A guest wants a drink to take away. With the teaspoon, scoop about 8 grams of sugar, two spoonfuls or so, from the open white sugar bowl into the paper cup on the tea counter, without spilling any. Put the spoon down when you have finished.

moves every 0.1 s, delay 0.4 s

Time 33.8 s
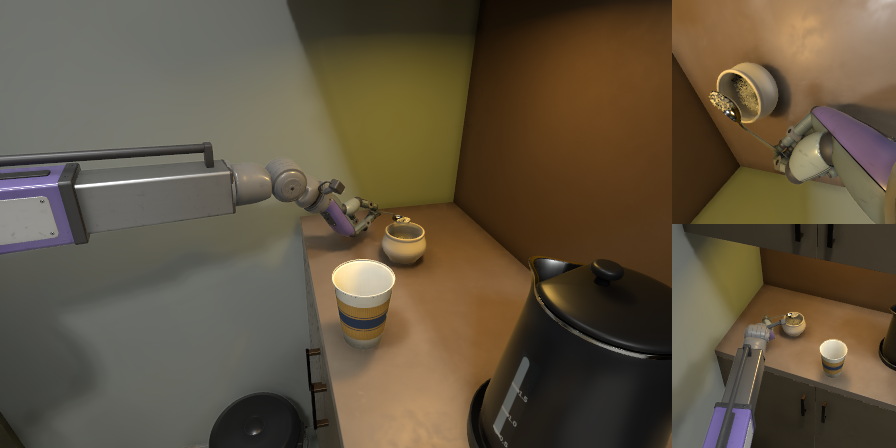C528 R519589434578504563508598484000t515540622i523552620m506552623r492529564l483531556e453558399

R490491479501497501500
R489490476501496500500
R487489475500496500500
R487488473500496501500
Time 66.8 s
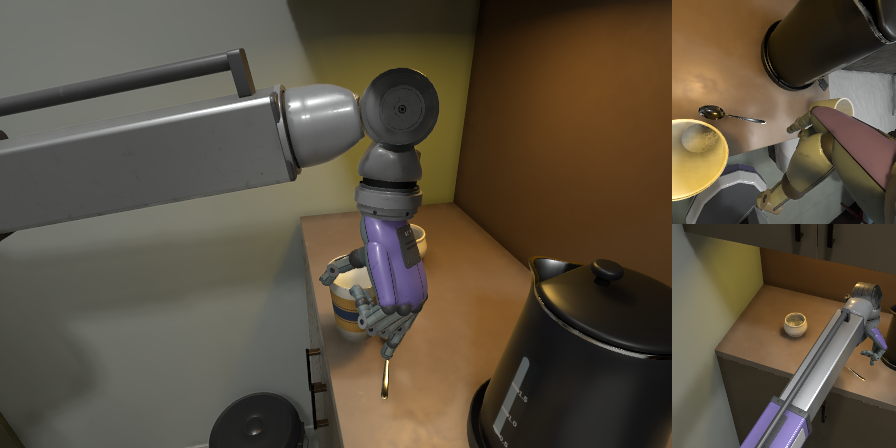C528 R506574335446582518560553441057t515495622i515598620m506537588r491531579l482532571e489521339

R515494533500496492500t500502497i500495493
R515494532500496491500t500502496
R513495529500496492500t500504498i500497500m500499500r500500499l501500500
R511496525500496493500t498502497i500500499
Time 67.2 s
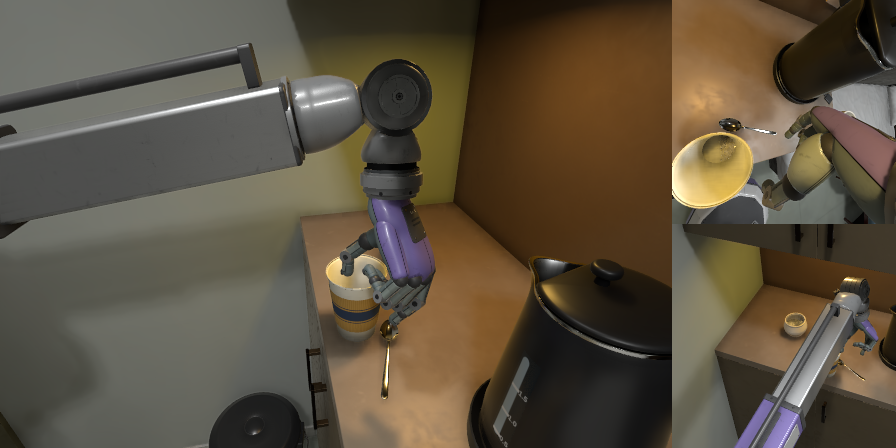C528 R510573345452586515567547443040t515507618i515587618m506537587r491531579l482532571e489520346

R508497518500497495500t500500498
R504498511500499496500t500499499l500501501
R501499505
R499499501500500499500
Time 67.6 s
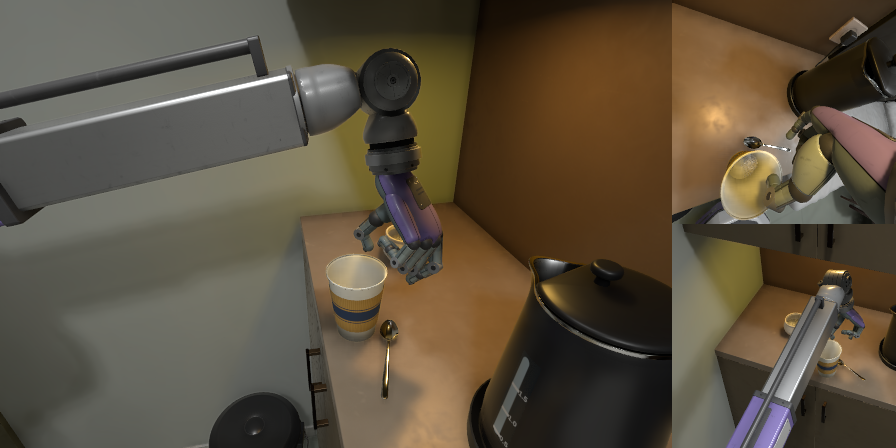C528 R517571358461591512575539447033t515512613i515583613m506536587r491531579l482532570e489518358

hold
hold
R501499503500499499500t500504496i500497495
R503500508500499498500t501508494i501493493
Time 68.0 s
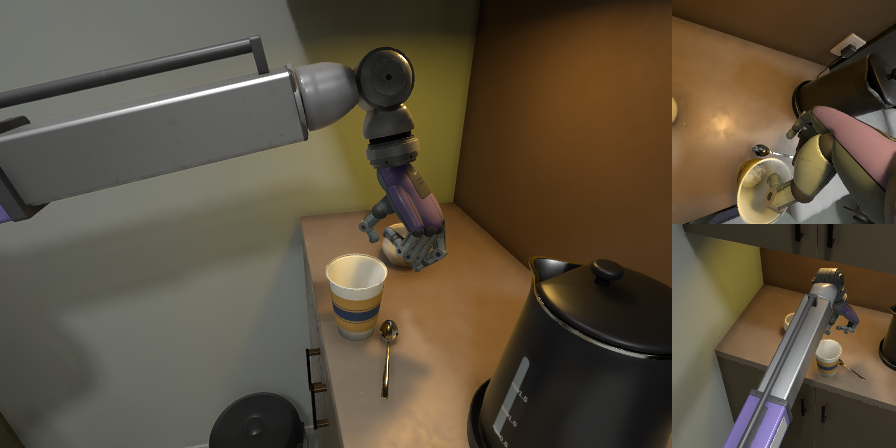C528 R519571362465593511578536448034t515511611i515584612m506536587r491531579l482532571e488518363

R505501514500498496500t502510494i502491494
R507503519500497494500t502510496i502490498
R508506525499496492500t502510498i501490500
R509510528499495491500t501510499i501490499m500501500
R509514528499495491500t500501500i500499499
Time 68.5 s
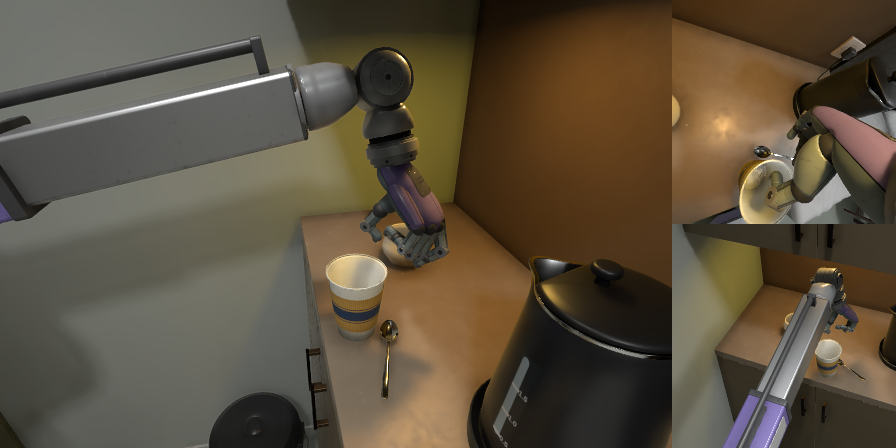C528 R520571364466593511579534449028t515515608i516580608m506536587r491531579l482533571e488518365

R507517527500496491500t500501498i501497498m500500498r500500497l501499498
R506520524500496491500t500496500i500497500m500500501r500500499l501500500
R505523523500496492500t500501500m500500501l500500501
R504525522500496492500t500504501
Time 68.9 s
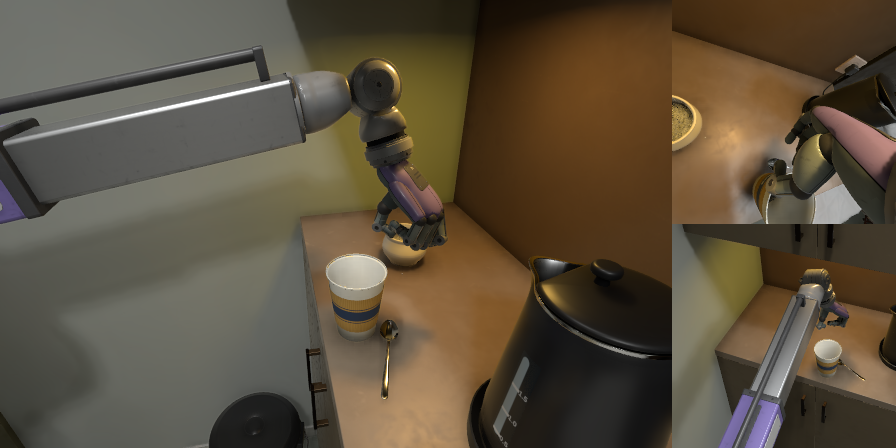C528 R524574373475597508585525454010t518528604i518568606m506536587r491531579l482533571e486522373

R503525520500496493500i500499500
R502526519500496493500t500502500
R502527518500497493500t500502498i501496498m500500499r500500498l501500499
R502525516499497494500t500499500i500499500m500501500r499500500l501500500
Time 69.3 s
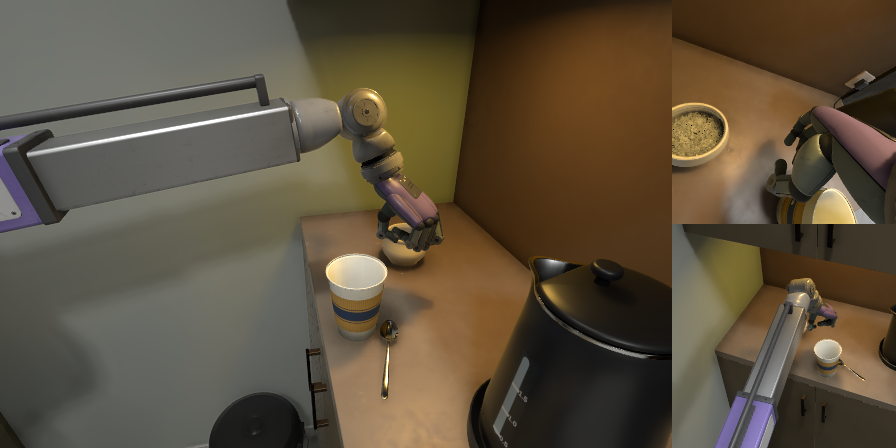C528 R527583384487599506590515459009t517527604i518564605m506536587r492531578l482532570e483531382

R501520513500498495500t500500499i500499500m500501500
R500514509500498496500t500501501i500501501m500500501
R500509506i500501500
R500503502
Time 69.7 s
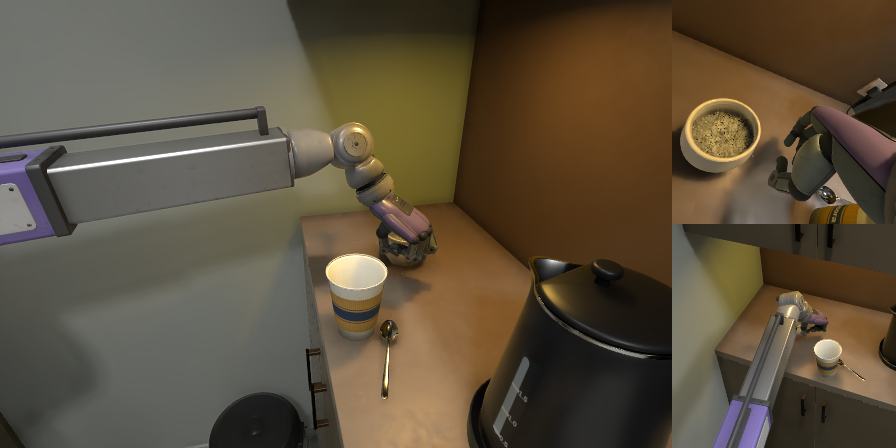C528 R529596394497600505593505464003t518532603i519562604m506536586r492531578l482532570e479546390

Rr501500499
R499499499
hold
hold
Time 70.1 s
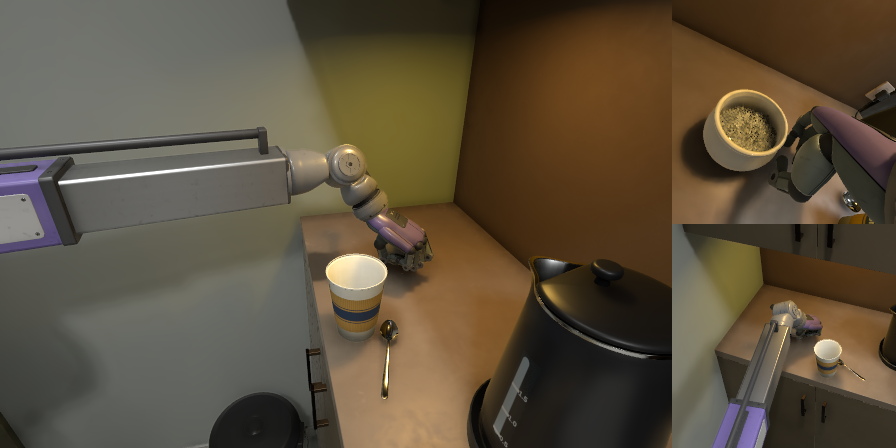C528 R530602397501600505594500467003t517532604i519563605m506537587r491531578l482532570e478551392

R499501500501501499500
R499504500501502499500
R499507500501502499500
R499509501501502500500
R499508501
R500506501
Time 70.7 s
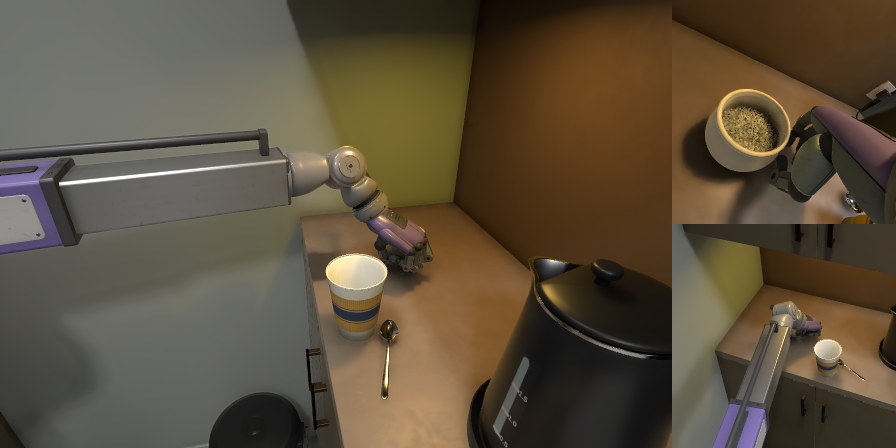C528 R530602397502600505594500466002t517533604i518563604m506536587r492532578l482532570e478551392

R500504500
R499502500
hold
R499501499
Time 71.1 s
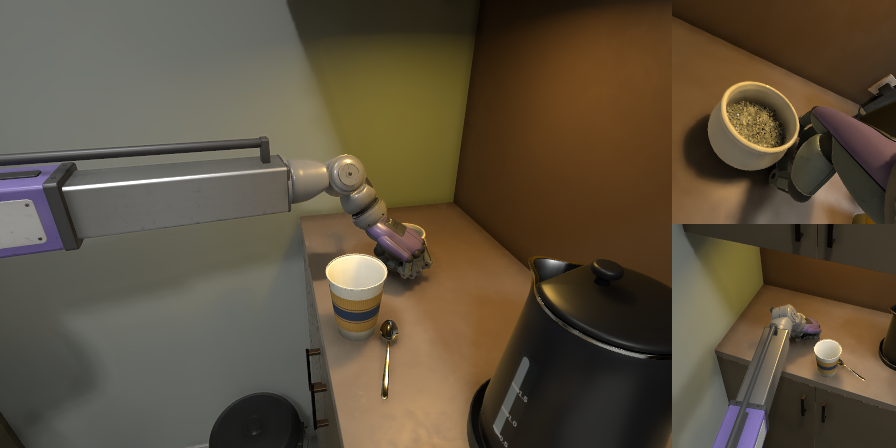C528 R530606398502600506593500464002t517533604i518563604m506536587r492532578l482532570e478555393

hold
hold
Rt500503500i500497500
Rt500505500i500496500
Ri500496500
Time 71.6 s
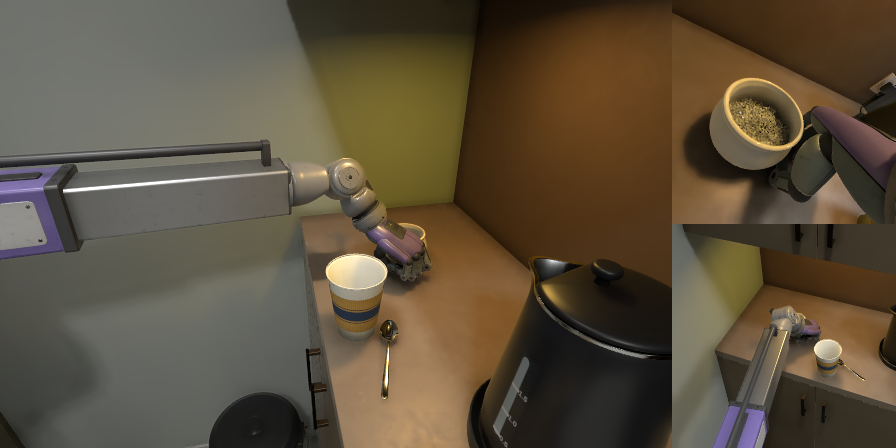C528 R530607398502600506593500464002t518533604i519563604m506536587r492532578l482532570e478556393

Ri501496499
Ri501496499
Rt500501500i501496499
Rt500502500i500496499
Rt500503501
Rt500503501i500498500
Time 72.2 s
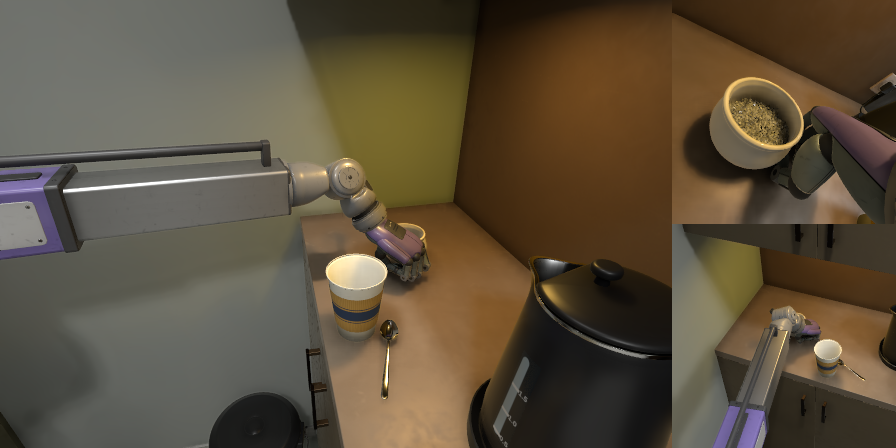C528 R530607398502600506593500464000t518538604i519558604m506536587r492532578l482532570e478556393

Rt500503501
hold
Rt500502500
R500500499t500502500i501496498
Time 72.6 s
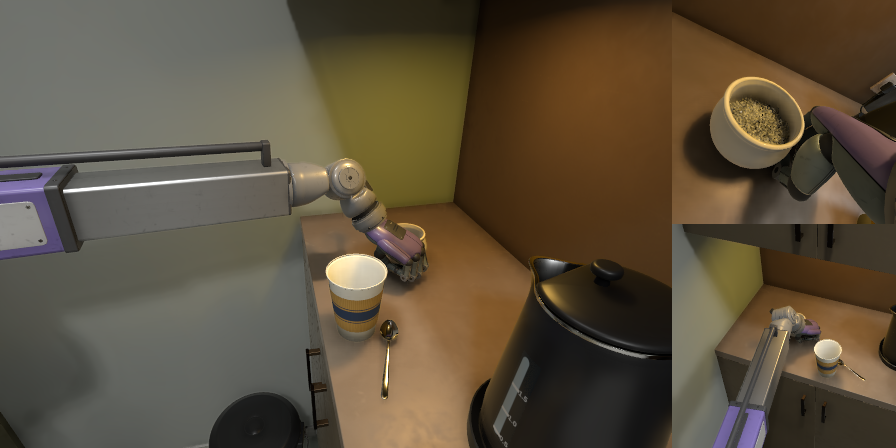C528 R530607398502600506593500464000t518541604i520554603m506536587r492532578l482532570e478556393

Rt500502500i501495498
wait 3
Rt500499500i500499499
Rt501501498i501496497m500499497r500499497l500500499
Rt501502498m500498496r500499496l501499496
Rt501503498m500498496r500499496
Rm500498496r500499496l502499496
Rm500498496r500499496l502500496
Rm500499496r500499496l501500496
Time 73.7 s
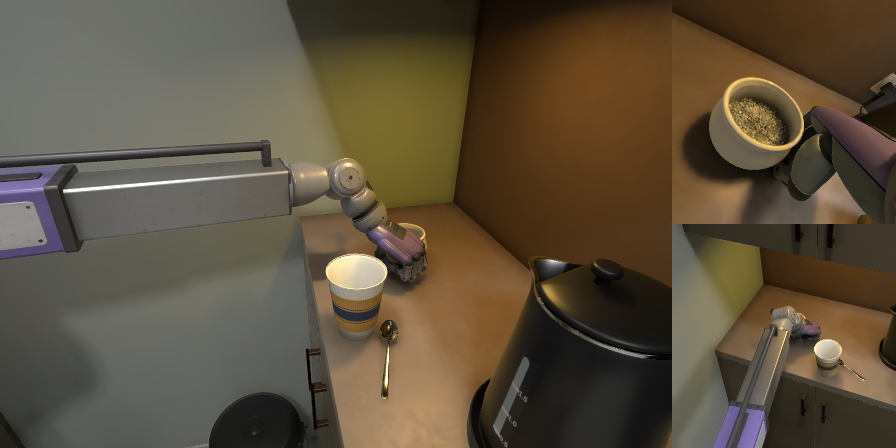C528 R530608398502600506593500464000t517541603i521551602m506536586r492531577l482532569e478556393

Rm500499496r500499496l501500497
Rm500499496r500499496l500500497
Rm501499496r500499496
Rm501500497r500500496l500500498
R499498500m500500497
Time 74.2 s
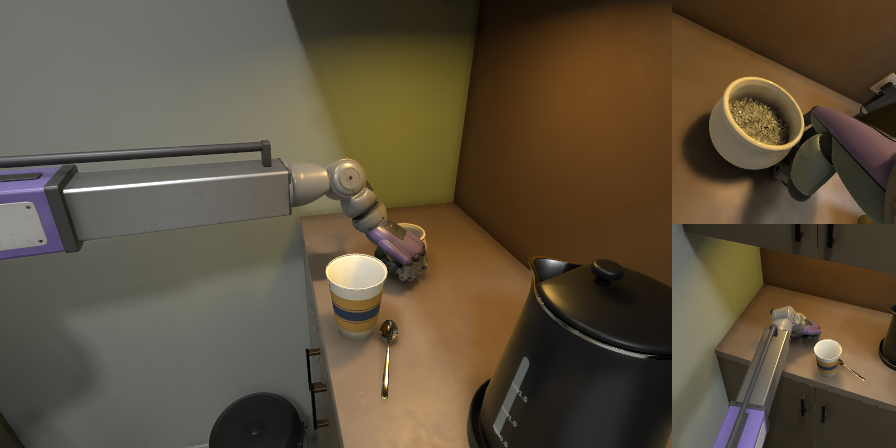C528 R530608398502600506593500464000t517541603i521551602m506533579r492529571l484531562e478556393

R499495500r500500497
R499491499m500500498
R499489497r499501498
R498489496
R497489496
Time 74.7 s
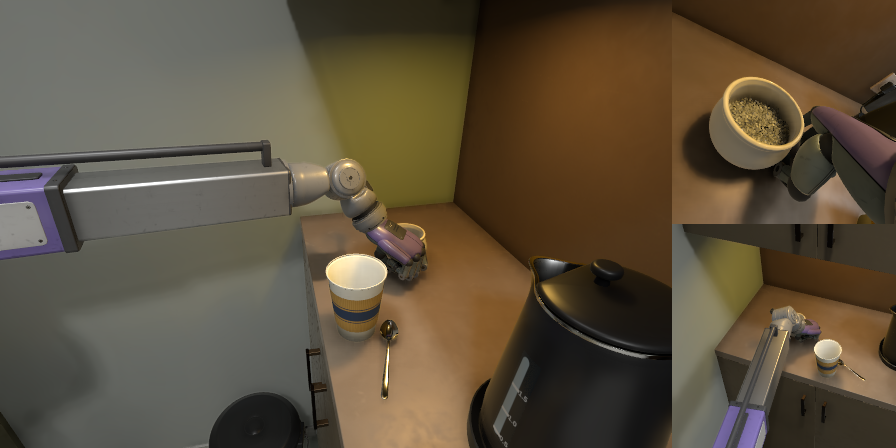C528 R530607398502600506593500464000t517541603i521551602m507532574r492529567l483531559e478556393

R497489496i499499499r500500498
R498489496t500501499i499500499m500501502r499500500l501500502
R499491497m500501504r500500502l501501504
R499494498
